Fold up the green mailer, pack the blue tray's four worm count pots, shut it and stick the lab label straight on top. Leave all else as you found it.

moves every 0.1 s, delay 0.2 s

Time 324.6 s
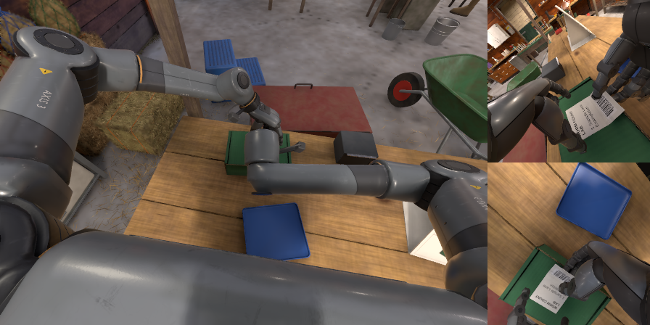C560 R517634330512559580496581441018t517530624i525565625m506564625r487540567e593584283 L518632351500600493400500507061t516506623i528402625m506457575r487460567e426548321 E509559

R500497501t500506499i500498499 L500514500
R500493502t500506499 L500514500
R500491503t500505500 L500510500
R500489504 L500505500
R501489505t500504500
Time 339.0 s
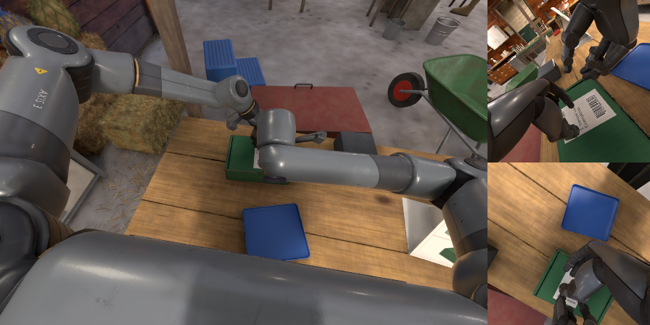C560 R533622328533562571484578440024t517526623i525567625m506567625r487541566e599579280 L518634343500600493401500510020t516480624i526430625m506456575r487460567e424547320 E509559

R539491506498518497500e518474494 L500515500t501499500
R540491505498518497500t500499500i500501500m500501500e516475493 L499508501t500498500
R540489505498518497500e516480490 L499498501
R541489505498518497500e515480489 L499489497499500500500
R540490504499518498500i500501500e513483488 L498488482
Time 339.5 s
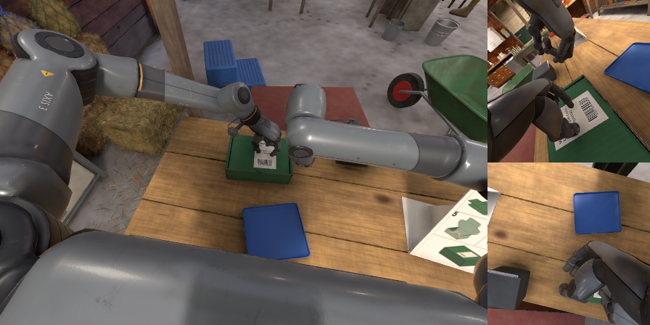C560 R557616330560562551467577446026t516526623i525568624m506568625r487541566e609565276 L518636342499600493401500512018t517477624i526430625m506456575r487460567e425548320 E509559

R538491502500518498500e512488487 L496497468
R538492499500518497500 L497510474
R538492499500518498500t500499500m500501500 L499518490
R537493500500518498500 L501514500
R537492500500518498500i500501500 L500507502
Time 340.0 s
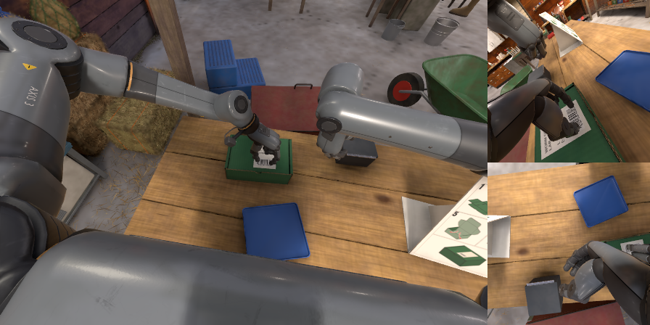C559 R577611330574560530454578458026t516525623i525568624m506568625r487541566e616558270 L517637333499600493401500512018t517478624i526430625m506456575r487460567e422546320 E509559

R536491499501518498500 L499498501
R535489498501518498500 L498488502
R534488496501518499500 L491487505
R533486494502518499500t500499500m500501500 L483496505
R532485493502517498500 L486510504
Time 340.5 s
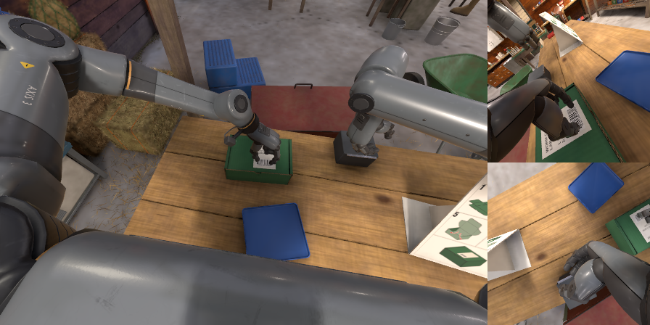C560 R597605326582557504445580476028t516525623i526569624m506569625r487541566e620553261 L515634333499600493401500512017t517477624i526430625m506456575r487460567e420544318 E509559

R532485493502517498500i500501500 L495518502
R532486493502518499500 L500515501
R532486493503518499500 L500507500
R531488494503518499500 L499497500
R530489494503518499500t500499500m500501500 L499488503
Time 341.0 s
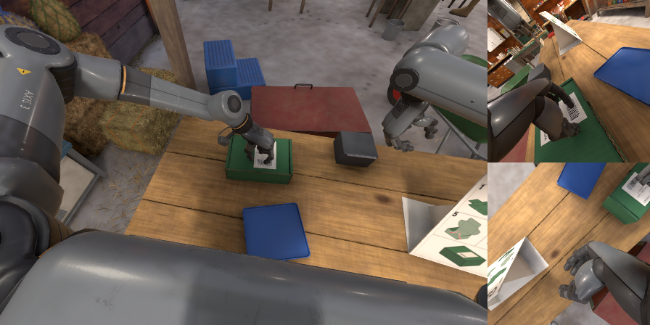C559 R616596321579556477443582502029t516524623i526570624m506570625r487541566e623548254 L512637335499600493401500512018t517478624i526430625m506456575r487460567e418546319 E509559

R528491493503517499500 L502487519
R527492492503517499500i500501500 L504495531
R527493492504518500500 L503510523
R527493492504518500500t501499500e501488490 L502519510
R527493491504517499500e501488490 L500515501
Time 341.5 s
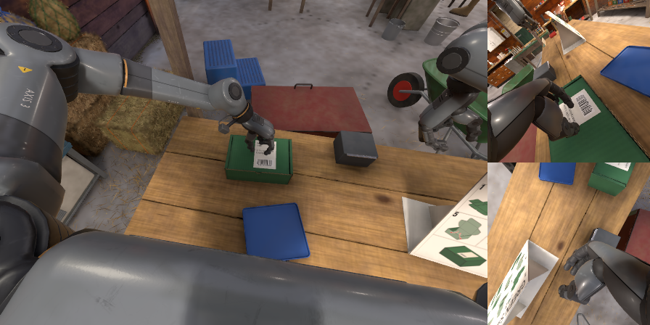C560 R631592316568558455448581526031t516523623i526571624m506571625r487541566e624543247 L513637344499600492401500512017t517477624i526430625m506456575r487460567e421548319 E509559

R525492491504517499500e501492491 L498507499
R524493492504517500500e501494490 L498498499
R524492493505517500500t500499500i500501500m500501500 L499489503
R523491491505517500500 L502487519
R523490489505517500500 L503495531
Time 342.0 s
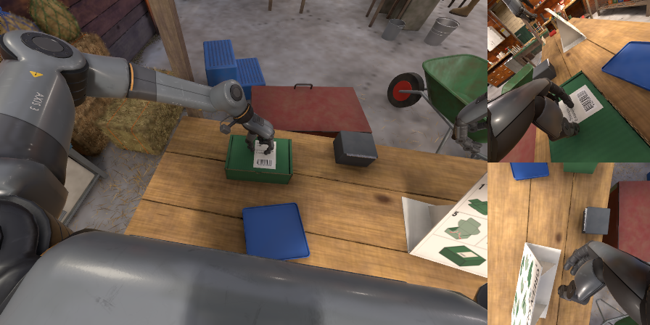C560 R643588310553562441459579546032t517522623i526571624m506571625r487541566e625539241 L513635344499600493401500512017t517477624i526430625m506456575r487460567e421548319 E509559

R522490488505517500500 L502509523
R521490489505517500500 L501519508
R521490489506517500500 L500515501
R520490489506517501500t500499500m500501500 L499508499
R520494490506517501500 L499499499
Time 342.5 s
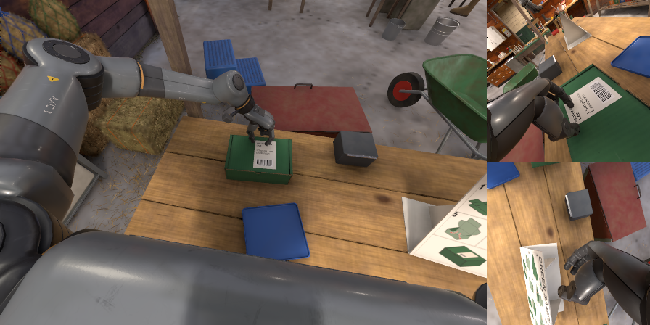C559 R654583304532568434476573564034t517522623i526572624m506572625r487541566e625535236 L515637354499600493401500512019t517478624i526430625m506456575r487460567e426552321 E509559

R520498491506517501500i500501500 L498487499
R519498490506517501500 L496473501
R517497487506516500500 L491467498t500501500i500499500
R510498490504509500500 L475472497
R503499496501503500500 L458479498t500503500i500498500
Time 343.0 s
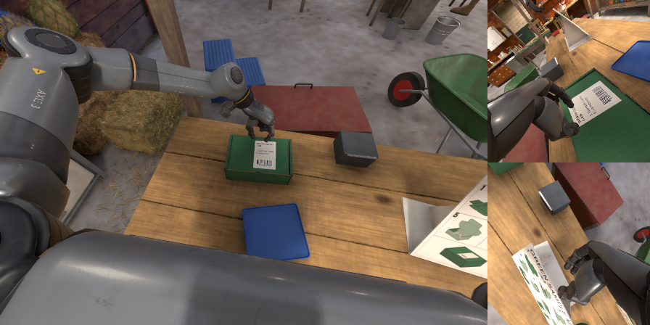C560 R664581297508577436499564577035t517521623i526573625m506573625r487541566e623531230 L511626353499600493401500512018t516477624i526430625m506456575r487460567e422546319 E509559

R498500502 L448484499
L447486499t500503500i500498500
L448486499i500498500
L450485498t500502500i500498500
R501500498 L453486497i500498500
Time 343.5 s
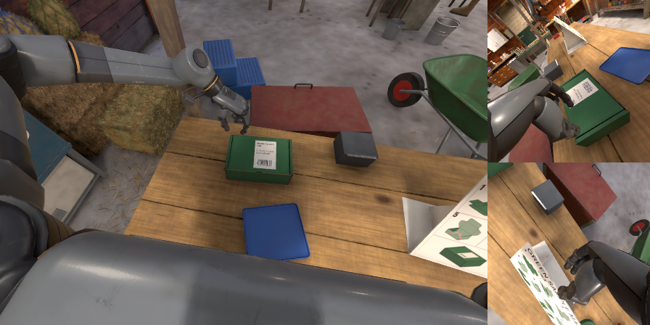C560 R664581297507577436500564577035t517521623i526573625m506573625r487541566e624531230 L487618352499600493401500512022t516480624i526427625m506456575r487460567e403539308 E509559

L458488498
L469492499
L482495500
L493498500
hold
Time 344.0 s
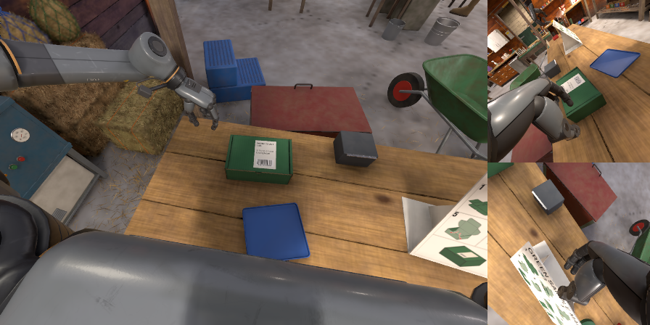C560 R664581297508577436500564577035t517521623i526573625m506573625r487541566e624531230 L467612352499600493401500512024t516482624i526425625m506456575r487460567e393536299 E509559

hold
L500500500
E498500
E483498
E456494
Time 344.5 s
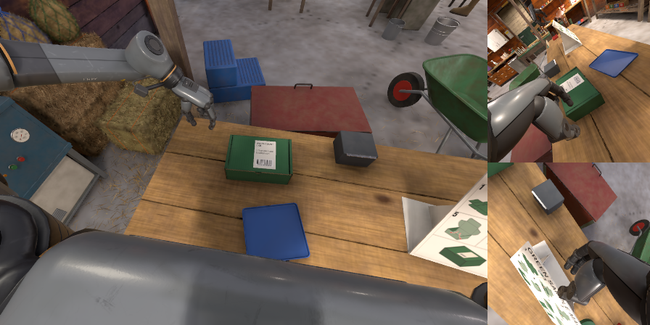C560 R664581298508577436499564577035t517521623i526573625m506573625r487541566e624531231 L466612352499600493401500511024t516482624i526425625m506456575r487460567e392536298 E508559

E421489
E391485
E369481
E362480
E370481
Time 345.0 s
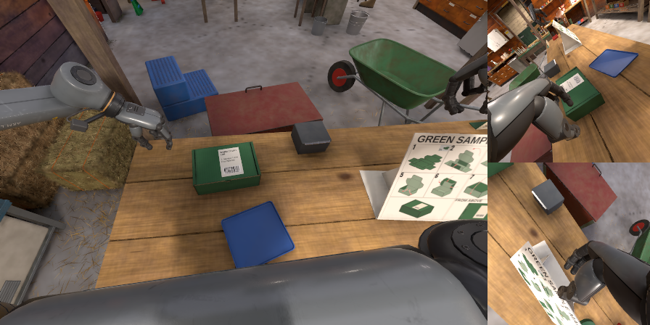C556 R622582359533577445468564570035t517521623i526573625m506573625r487541566e613532281 L420613328502600493405500470024t516482624i526425625m506456575r487460567e374537248 E484556

E390485
E423489
hold
hold
hold
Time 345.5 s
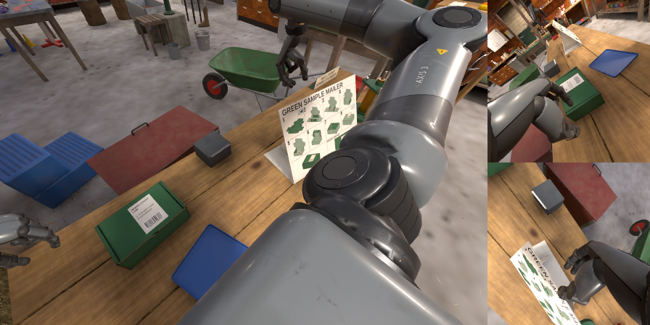C552 R538583404557577470436564543035t517521623i526573625m506573625r487541566e570534333 L381615273505600495434500425024t516482624i526425625m506456575r487460567e383539181 E453551

hold
hold
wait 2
R508502503501506503500t500499500m500501500
R515504507502513505500i500501500
R518504508503515506500m500501500
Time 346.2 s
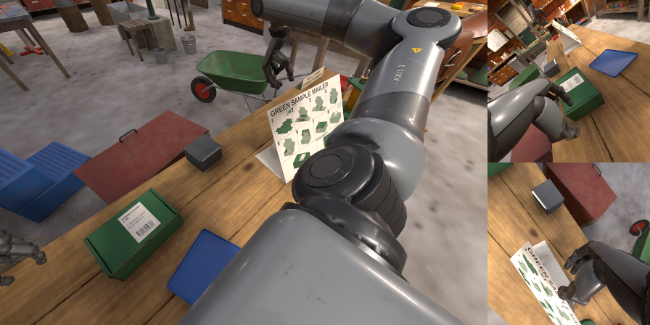C552 R535584405555578470436563544035t517521623i526573625m506573625r487541566e569533334 L380615270505600495436500423024t516482624i526425625m506456575r487460567e384539178 E452551

R518504508503515507500t500498500i500501500m500501500
R518504507503515507500i500501500
R516506506503515506500t500499500
R514510502502511504500
R512514497501506503500m500499500
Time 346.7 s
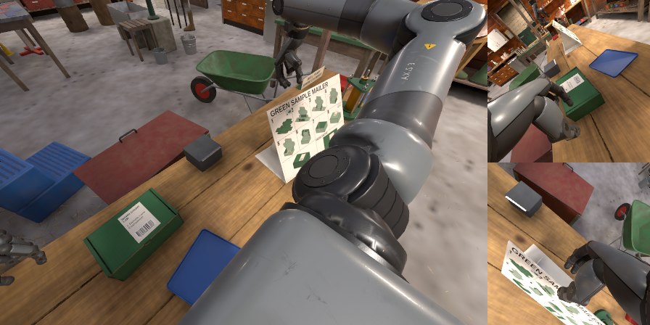C552 R545588409534585460446552566039t517519623i526574625m506574625r487541566e572530330 L380615270505600495436500423024t516482624i526425625m506456575r487460567e384539179 E452551

R510517494t500504500i500498500m500497499
R508518492t500502500m500498500
R507517491t500502500
R506516492t500506499i500497499m500497499r500500498
R505515493t500501500i500499500m500499500r500499500
